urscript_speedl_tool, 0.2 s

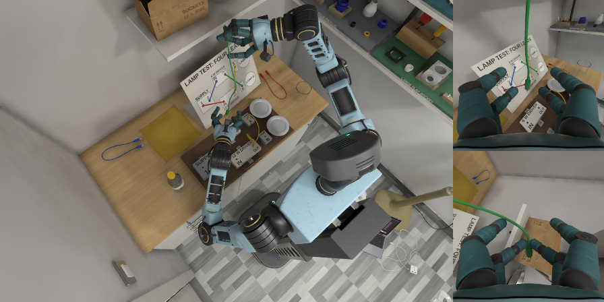R 3 603 571, -94 35 4, -35 -93 -7, 66, tips 19 -41 131, 19 41 131, -19 9 127, -19 -9 127. L 7 926 506, 11 28 95, 98 11 -15, 67, tips 19 41 131, 19 -42 131, -19 -26 131, -19 25 131. Base. Camera 1260, 0 94 35, 100 0 0

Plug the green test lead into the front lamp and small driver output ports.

speedl(in_tool([0.000, 0.000, -0.002, 0.00, 0.00, 0.00]), a=5) # right
rq_move(103) # right
set_thumb([0.000, 0.000, 0.000]) # right
set_index([0.000, 0.000, 0.000]) # right
set_middle([0.000, 0.000, 0.000]) # right
set_ring([0.000, 0.000, 0.000]) # right
speedl(in_tool([0.015, 0.001, 0.085, 0.03, 0.00, 0.08]), a=5) # left
rq_move(103) # left
set_thumb([0.000, 0.000, 0.000]) # left
set_index([0.000, 0.000, 0.000]) # left
set_middle([0.000, 0.000, 0.000]) # left
set_ring([0.000, 0.000, 0.000]) # left
set_base([0.000, 0.000, 0.00])
